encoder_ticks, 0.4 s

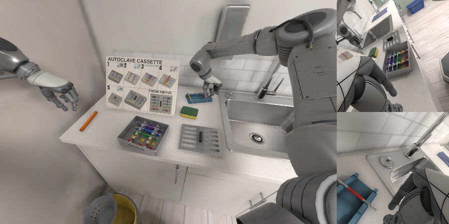R joints 103 64 -117 74 -91 86 -60, 661 -444 75, -1 4 -100, -8 -100 -4, 3, tips 16 36 134, 17 64 136, 7 47 80, -11 44 71. L joints 110 64 -125 77 -15 70 79, 630 232 173, 0 0 -100, 24 97 0, 7, tips 16 -34 134, 17 -67 135, 7 -47 80, -11 -43 71. Torso joints 693. Base. Head -18 41. Camera 137 -26 490, 72 -23 -65, -30 -95 0
3217,2774,714,2884,1016,3022,1360,3,16,36,134,17,64,136,7,47,80,-11,44,71,3295,2778,628,2928,1874,2840,2947,7,16,-34,134,17,-67,135,7,-47,80,-11,-43,71,693,0,0,2048,1847,2511

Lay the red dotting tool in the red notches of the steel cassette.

3154,2691,736,2669,1047,3016,1282,3,16,37,134,17,64,136,7,47,80,-11,44,70,3296,2780,628,2930,1874,2839,2947,7,16,-34,135,16,-67,135,7,-47,80,-11,-43,71,693,0,0,2048,1848,2510
